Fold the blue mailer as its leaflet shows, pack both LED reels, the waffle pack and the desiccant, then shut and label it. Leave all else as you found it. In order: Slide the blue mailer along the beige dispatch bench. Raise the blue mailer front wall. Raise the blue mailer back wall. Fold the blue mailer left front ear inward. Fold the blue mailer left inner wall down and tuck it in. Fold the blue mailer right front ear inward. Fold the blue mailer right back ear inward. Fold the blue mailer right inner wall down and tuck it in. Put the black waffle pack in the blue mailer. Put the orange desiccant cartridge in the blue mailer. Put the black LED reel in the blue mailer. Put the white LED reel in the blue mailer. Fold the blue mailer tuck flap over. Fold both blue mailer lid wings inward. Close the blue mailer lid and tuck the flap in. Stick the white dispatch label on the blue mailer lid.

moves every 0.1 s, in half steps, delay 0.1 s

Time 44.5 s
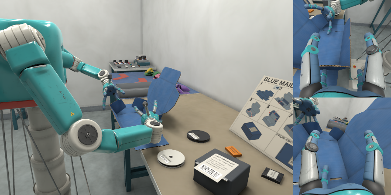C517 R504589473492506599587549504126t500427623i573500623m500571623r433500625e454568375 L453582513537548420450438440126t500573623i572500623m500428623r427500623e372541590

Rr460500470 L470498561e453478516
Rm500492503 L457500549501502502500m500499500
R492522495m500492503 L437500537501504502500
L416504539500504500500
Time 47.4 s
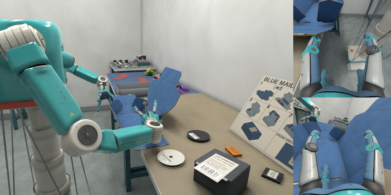C517 R504589473492506599587549505126t500427623i573500623m500573623r433500626e454568374 L436600549529553421446441440126t500573623i571500624m500427623r427500623e355540591

Rr471500480 L521460449509484484500i503500499
Rr472500480 L527476453511488472500i503500499
R490520495496500491500r473500481 L528490457512492465500i503500499
R485518495500500483500r474500482 L529496459514492464500i503500499
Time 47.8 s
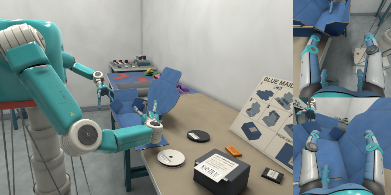C517 R504589473491506599587548505126t500427623i573500623m500573623r433500627e454568374 L440592539544554428447451431126t500573623i572500623m500427623r427500623e352536593

R480514493503500475500r475500482 L527502459514492464500i502500499
R477512492507500467500m500491504r476500483 L526508462515490466500
R476508492508500465500r476500483 L525510465516490468500
R475508490508500465500r474500485 L524508467516490470500i499500500e506530483
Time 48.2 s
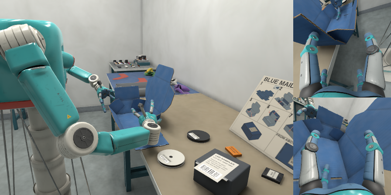C517 R500588472492502600594532507126t500427623i573500623m500576622r437500624e449571374 L447593530564546438442476422126t500573623i576500622m500427623r427500623e352543589

R477512490507500469500m500487505r473500486 L524506467514488471500i498500501e483560457
R480514488505500474500m500486505r471500486 L523506470516486468500i497500501e460588425
R484514491503500480500r469500486 L524504480517488472500t500498501i494500503m500503501r503500501
Rm500487504r468500485 L531498490513492484500t500491503i484500505m500514504r514500504
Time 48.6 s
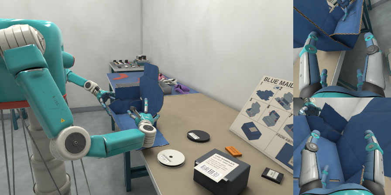C517 R497587471493497600599513508126t500427623i573500623m500573623r436500623e445573374 L453594524579535449447497415126t500573623i575500622m500427623r427500623e346557577

Rr468500484 L533490498509498495500t500481505i469500507m500529506r529500506
L534486500505504502500t500468503i450500502m500549501r548500501
Rr470500483 L532484500504506505500t500458500i437500491m500561490r560500490
Rr469500482 L526488501505502507500t500467498i450500490m500545489r545500489
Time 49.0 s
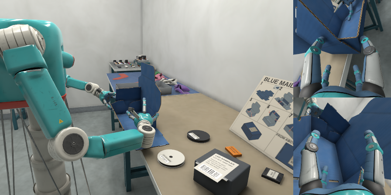C517 R497587470493496600599511508126t500427623i573500623m500573623r432500624e445573374 L459591523580534451447504415078t500552628i546500628m500461629r461500628e351560575

Rr468500481 L522490500507498508500t500477495i465500480m500529481r529500482
Rr467500480 L517490500509496507500t500479488i487500486m500507488r508500489
Rr467500478 L515488501508496505500t500487491i501500494m500498494r498500495
Rr466500477 L511488502506496504500t500503497i518500506m500483505r481500506
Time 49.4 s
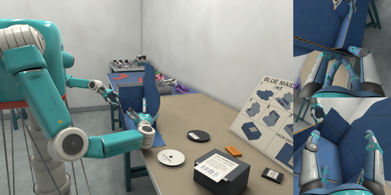C517 R497587470493495600599510507126t500427623i573500623m500573623r432500625e444573374 L463590523579541454448505415018t500524622i506500613m500492614r494500614e353564571

Rr466500476 L509490501503496503500t500528504i542500512m500460511r458500511
Lt500535503i550500510m500450508r450500508
Rr465500475 Lt500534501i552500504r460500503
R493520498r465500474 Li548500497
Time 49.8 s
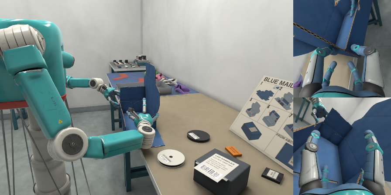C517 R497587470493495600599510507126t500427623i573500623m500573623r431500626e444573374 L464589524579544457450506414069t500544624i527500622m500462624r462500624e353565570

Rm500488505 Lt500507500i545500494
Rr466500475 Li534500490
Rr467500476 Lt500498500
Rr468500477 Li507500497
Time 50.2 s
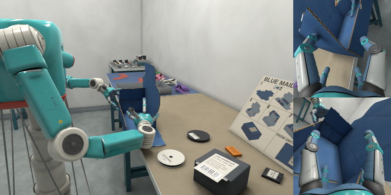C517 R497587470493495600599510508126t500427623i573500623m500574623r431500626e444573374 L464589523579543457450506414109t500562624i579500618m500440623r439500623e354565569

Rm500487505r469500478 Li499500501
Rm500486505r470500478 Li493500504
Rr471500479 Lt500495501i481500508m500507501r507500501
R494524500r472500480 Lt500486501i467500510m500520501r519500501
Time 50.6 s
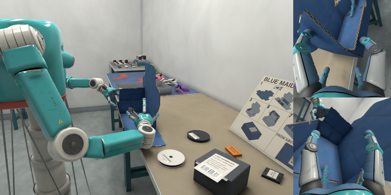C517 R497587470493495600599510508126t500427623i573500623m500574623r431500626e444573374 L464589523579543456449506414108t500561623i581500617m500440623r439500623e354565569

R494526500r473500481 Lt500481501i462500508m500528500r527500500
Rm500485505r474500481 Lt500489501i477500505m500515501r513500501
Rr475500482 Lt500497500i492500501m500501500r500500499
Rr476500483 Lt500497499i495500499m500497499r497500499
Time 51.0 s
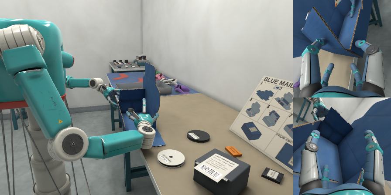C517 R497587470493495600599510508126t500427623i573500623m500574623r433500627e444573374 L464589523579543456449506414074t500549624i553500626m500462624r460500624e353565570

Rr477500483 Lt500496499i494500499m500499499r499500499
R494522500m500485504r478500484 Lt500495499i493500499m500502499r502500499
R493524498 L506500500506504504500t500497500i495500499m500499500r500500499
R493526498r474500486 L510500498509508507500t500501500m500497500r498500500
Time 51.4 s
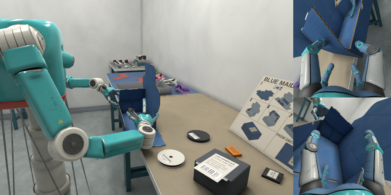C517 R497587470493496600599509507126t500427623i573500623m500572623r437500624e444573374 L464589523579543456449506414075t500548623i552500624m500460623r458500623e354565570

Rm500487504r471500486 L514498499513512510500t500507500i504500499m500486500r487500500
R493528498r468500485 L519496499515514511500t500506500i501500500m500490500r491500500
Rr466500484 L523494499518516512500i505500500m500489500r490500500
Rm500488504r465500483 L525494497518518514500t500500499i501500500m500498500r498500500
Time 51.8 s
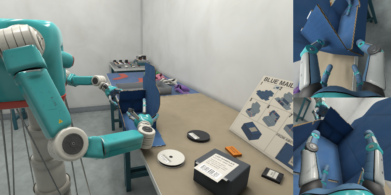C517 R497587470493496600599509507126t500427623i573500623m500571623r437500624e444573374 L466588523572552454441510420092t500555623i551500623m500450623r449500623e362561575

Rr465500482 L522496496519518516500i503500500m500498500r499500500
Rr465500481 L519496493521514520500t500494500i500500501
Rm500489505r465500479 L513496490521510522500t500490501i494500501m500505500r505500500
Rr463500477 L511498489524510523500t500488501i489500500m500510500r510500500
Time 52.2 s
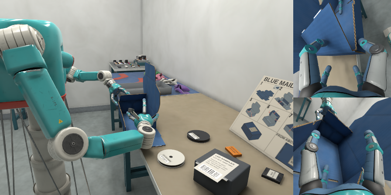C517 R497588470493496600599509507126t500427623i573500623m500571623r435500626e445573374 L469587522559566454431512429095t500556622i553500623m500447623r448500623e374556579

R494528500496498501500r462500475 L507498491524508523500r509500500
Rr461500473 L506500493524508523500t500492500i491500500m500507500r507500500
Rr460500472 L507500495517506517500
Rm500487504 Lt500492500i492500500m500504500r504500500
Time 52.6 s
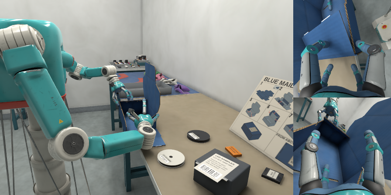C517 R497588470492496600599509508126t500427623i573500623m500574623r435500627e445573375 L470587520545581462425512435080t500550623i547500623m500457623r457500623e386552579

L503502501503500503500
Rm500487504r461500473 L503502501
Rr462500474
Rr463500474
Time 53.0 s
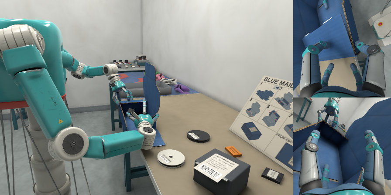C517 R497588470492495600599509508126t500427623i573500623m500572623r435500627e445573375 L470587520543582464424512436075t500548623i545500623m500460623r460500623e386552579

Rr463500475
Rr464500476 L506502500508500510500i496500500m500499500r499500500
Rr465500476 L508506499518502523500t500496500i499500500m500497500r497500500
Rr466500477 L509508496525502531500t500498500i502500500m500495500r495500500
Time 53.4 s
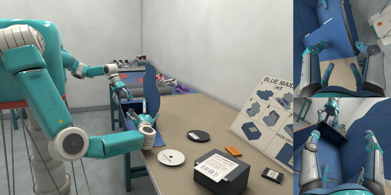C517 R497588470492496600599509508126t500427623i573500623m500572623r435500627e445573375 L470587520539585466423510437075t500548623i543500623m500460623r460500623e391550578

Rr466500478 L509508496528502532500t500496500i502500501m500496500r496500500
Rr467500478 L508510499525496531500t500499500
Rm500489504r468500479 L504512500524490529500t500494500i490500500m500510499r509500499
Rr470500480 L501512502523488525500t500493499i487500499m500512498r512500498
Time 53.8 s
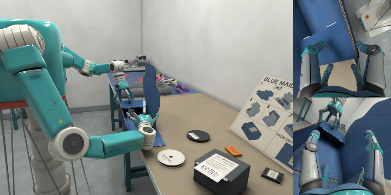C517 R497588470492496600599509508126t500427623i573500623m500572623r435500628e445573375 L470589519519596481422503438080t500549623i547500623m500456623r456500623e405546573

Rr471500480 L500510500521490520500
Rr472500481 L501510502515492511500i490500499r506500499
Rr473500482 L501510502511496502500t500494500
R493524503r473500482 L501512502507500497500t500493500i492500499m500502500r503500500
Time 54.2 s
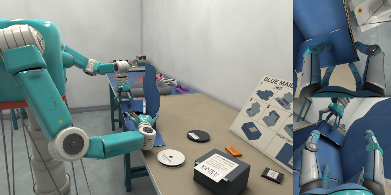C517 R497588469492496600599509508126t500427623i573500623m500573623r438500627e445573375 L469590519509599493425502434066t500547623i541500623m500467622r467500622e410545569

R492526501 L501512502507502495500t500488499i488500498m500507499r507500499
Rr468500484 L501514502509500495500t500487499i487500498m500509499r509500499
R493528498r465500483 L500518500512500491500t500486498i486500498m500510498r509500498e500502500
Rr462500482 L497530497514498482500t500486498i487501498m500508498r508500498
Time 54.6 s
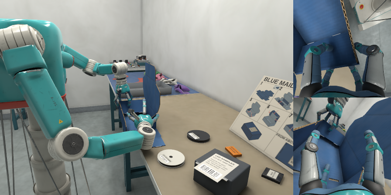C517 R497588470493496600599509507126t500427623i573500623m500573623r441500625e445573375 L469593518512599498424508435056t500543623i534500622m500473621r474500621e410546569

Rr460500480 L492544495514498471500t500487498i489501498m500507498r506500498
Rr459500478 L492538495510498475500t500484497i488501497m500511496r508500497
Rm500489503r459500476 L499518496501500487500t500484497i488501497m499515495r509500497
Rr459500475 L504506499495502493500t500485497i488501497m499518493r510500497
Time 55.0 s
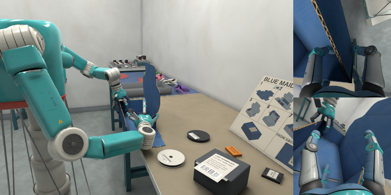C517 R497588470493496600599509507126t500427623i573500623m500573623r437500625e445573375 L467599517528596506428525436046t500534622i525500620m500475620r482500618e405550569

Rr458500473 L504504500493502494500t500486497i490501497m499521492r508500497
Rr457500471 L504504500493502494500t500485496m498522490r506500498
L506504498494502496500t500484496m498522490r505500498
Rm500492503 L506504498494504496500t500483495i493500497m497522489r506500497
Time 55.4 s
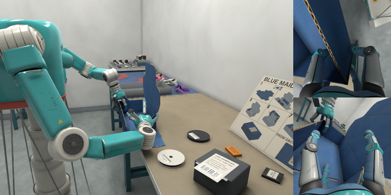C517 R497588470492496600599509508126t500427623i573500623m500571623r437500627e445573374 L466599518530595502428524435042t500533622i519500619m500477621r488500617e403550571

L506502498493504494500i493500497m497522488r506499497
L505502496493504494500t500482494i492500497m497523487r507499496
Rr457500470 L505502496493504494500t500481493m497522487r507499496
Rm500492503 L504502494494504496500i493499497m496523486r508499495
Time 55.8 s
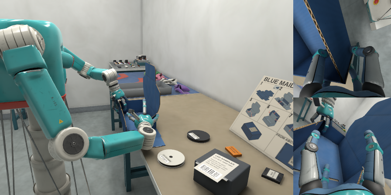C517 R497588469492496600599509508126t500427623i573500623m500572623r437500627e445573375 L466599518533594497427523435038t500532622i516500619m500480620r490500616e399551573

L504500494493504494500t500480492i493499497m496523486r508499495
Rm500493504r457500471 L504500494492504495500t500476491i490499496m496527484r513499493
L505500492492504495500t499476490i489499495m496527483r514499492
Rr458500471 L505498492t499475490i489499495m496526483r514499491
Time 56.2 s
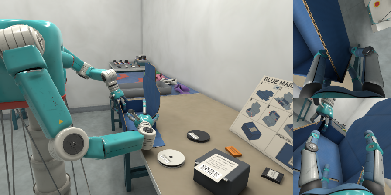C517 R497588470492496600599509508126t500427623i573500623m500572623r437500627e445573374 L466599518535593492427522436033t500530621i514500618m500483619r492500615e397551574

Lt499475489i487499494m496526482r515499490
R493528503 L508500488508498499500i486499493m496526482r516499489
Rm500489504 L508500488520494503500t499474488i485500492m495526481r517499488
Rr458500472 L508500488520494503500i476500483m500524483r516500488
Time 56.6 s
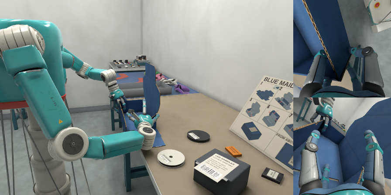C517 R497588469493496600599509508126t500427623i573500623m500575623r437500628e445573374 L465599519535594496428525435028t500529621i514500619m500487618r494500616e399551573

Rm500488503r459500472 Lt500473487i475500482m500524482r517500487
Rr459500473 Li475500481m500525480r518500485
Rm500489503r459500473 L509502490499502498500t500472486i474500481m500526480r519500484
Lt500472485i474500479m500527478r520500483
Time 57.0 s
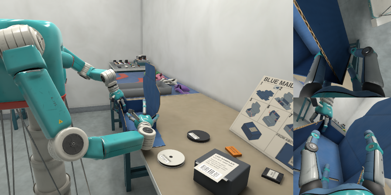C517 R497588469492496600599509508126t500427623i573500623m500572623r437500628e445573374 L465599519533594504429528436027t500528621i514500619m500487619r493500616e401551571

R497520503495498508500r460500474 Lt500474487i476500482m500525481r518500485
R506510504494500517500m500491503 Lt500478491i481500488m500520487r513500491
R513502489485500517500m500492503r462500475 Lt500482493i485500491m500516490r509500494
R517500461475500512500m500495502r466500476 Lt500484495i488500494m500513493r506500496
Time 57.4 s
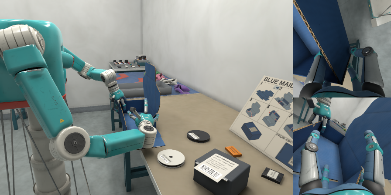C517 R499587470492500600598517508126t500427623i573500623m500568625r431500626e447572373 L466599518534594503428528436027t500528621i514500619m500487619r494500616e401551571

R521500432467500504500m500497501r469500478 Lt500486496i490500495m500511494r504500497
R520504415464500497500m500499501r473500480 Lt500489497i490500495m500508496r503500498
R521506404467500493500m500503499r477500482e517448418 Lt500492497m500506496r502500498
R522508401473500496500t500502500i498500500m500503498r486500488 Lt500493498m500505497
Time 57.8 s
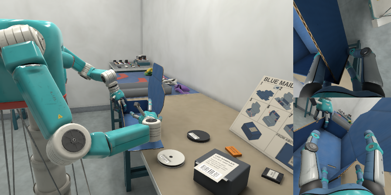C517 R503585455492520598598517504125t500427623i573500623m500566626r424500623e452563357 L466600517534594503428528436022t500524621i515500620m500489618r494500616e401551571

R510500427480500508500t500511500i490500500m500495498r508500498 Lt500494498i491500495r501500499
R495486465489500526500t500512500i488500500m500493498r514500500
R485472495497500536500t500511500i489500500m500491499r518500503 Lm500504497
R484466502499502537500t500508499i496500499m500498499r511500502 Lt500491498i488499495m500508497r505500499
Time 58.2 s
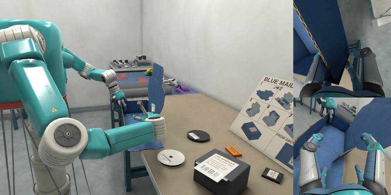C517 R503582446489527596595532502107t500439623i561500624m500560624r435500622e453556350 L467600517534594503428528436022t500524621i515500619m500489618r493500615e401551571

R482466503499502537500t500505500i497500500m500496500r508500501 Li488499495
R482466503499500537500t500501500i500500499m500499500r502500501 Lr505499498
R483466505500500539500t500497501i492500501m500491501r509500501
R481466507502502538500t500499500i497500500m500499500r503500500 Li488499494r505499497
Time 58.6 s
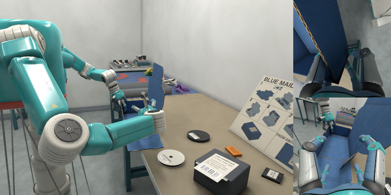C517 R499575446483523596582557501101t500442623i558500623m500557624r442500623e455553347 L466600517534594503428528436021t500524622i515500620m500489619r494500617e401551571

R481472533501502530500i496500500m500496500r505500500 Li488499493r505499497
R477480569499500520500t500500499i501500499m500502499r499500499 Li488499493r505499497
R479490596500500511500t500503500i496500500m500497500r503500500e532510550 Li488499494r505499497
R479498605t500501500i502500500m500502500r498500500e534512560 Li488498494r505498497
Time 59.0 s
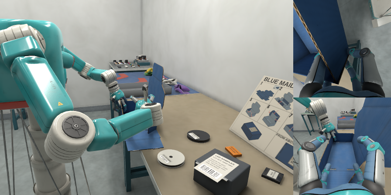C517 R495571459480520596571570501098t500442623i555500623m500554623r445500623e459554353 L466600517534594503428528436021t500524622i515500620m500489619r494500617e401551571

R479500607m500502500 Li488498494r505498497
R479500607 L500500500i488498494r505498497
R484500590i501500500 Li488498493r505498497
R488500567 Li488498493r505498497
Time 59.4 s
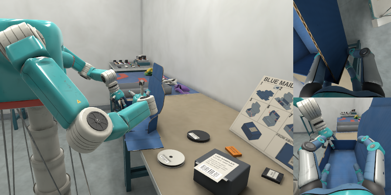C517 R491571481480519596571570501099t500443623i556500623m500556623r444500623e465557367 L467600517534594503428528436021t500524622i515500620m500489619r494500617e401551571

R492498540 Li488498493r505498497
Li488498494r505498497
Li488497494m501507496r505498497
Li488497494m501507496r505497497
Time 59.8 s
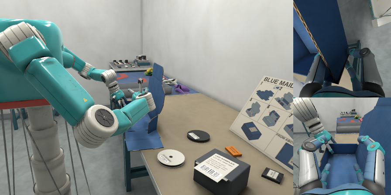C517 R490571486480519596571570501099t500443623i556500623m500556623r444500623e467557371 L467600517534594503428528436021t500524622i515500620m500489619r494500617e401551571

Li488497493m501507496r505497496
R498496516504500500500 Li488497493m501507496r505497496
R496496540509502501500 Li488497493m501507496r505497496
R493494565513506501500 Lt500492497i488497494m501507496r505497497
R491492581518508502500 Li488497493m501507496r505497497
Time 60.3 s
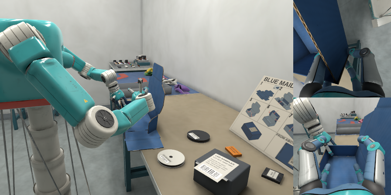C517 R490571490480516597571570503099t500443623i556500623m500556623r444500623e466559375 L467600517534594503428528436021t500524622i515500620m500489619r494500616e401551571

R490492590520506501500 Li488497493m501507496r505497497
R491494594520506501500 Li488497493m501507496r505497497
R496498594513506501500 Li488497493m501507496r505497497
R501506590 Li488497493m501507496r505497497
